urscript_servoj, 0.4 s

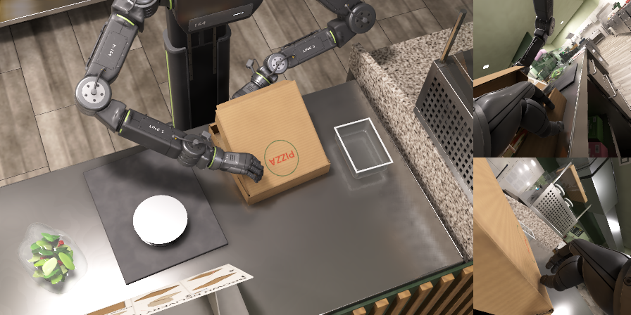R joints 69 47 -97 97 -27 8 96, 536 -51 98, 24 47 -85, 39 75 53, 13, tips 15 26 105, 18 52 106, 4 52 105, -10 52 103, -23 54 92. L joints 28 49 -89 129 -25 -24 60, 287 -20 32, 24 -47 -85, -38 76 -53, 15, tips 13 -21 105, 12 -60 105, 6 -37 63, -8 -34 55, -18 -33 50. Torso joints 833. Base. Camera 1406 -475 1736, -48 20 -85, 36 93 2
servoj([1.1957, 0.8197, -1.6882, 1.6910, -0.4701, 0.1403, 1.6696]) # right
rq_move(213) # right
set_thumb([0.015, 0.026, 0.105]) # right
set_index([0.018, 0.052, 0.106]) # right
set_middle([0.004, 0.052, 0.105]) # right
set_ring([-0.010, 0.052, 0.103]) # right
set_little([-0.023, 0.054, 0.092]) # right
servoj([0.4953, 0.8619, -1.5482, 2.2569, -0.4447, -0.4139, 1.0543]) # left
rq_move(207) # left
set_thumb([0.013, -0.021, 0.105]) # left
set_index([0.012, -0.060, 0.105]) # left
set_middle([0.006, -0.037, 0.063]) # left
set_ring([-0.008, -0.034, 0.055]) # left
set_little([-0.018, -0.033, 0.050]) # left
set_torso([0.833])
set_base([0.000, 0.000, 0.0000])

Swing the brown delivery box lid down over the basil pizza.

servoj([1.1940, 0.8119, -1.6790, 1.6632, -0.4648, 0.1539, 1.6684]) # right
rq_move(206) # right
set_thumb([0.013, 0.024, 0.105]) # right
set_index([0.017, 0.052, 0.106]) # right
set_middle([0.004, 0.051, 0.105]) # right
servoj([0.4911, 0.8625, -1.5441, 2.2578, -0.4484, -0.4148, 1.0566]) # left
rq_move(204) # left
set_thumb([0.012, -0.020, 0.105]) # left
set_index([0.011, -0.062, 0.106]) # left
set_little([-0.018, -0.033, 0.049]) # left
set_base([-0.006, -0.001, 0.0058])
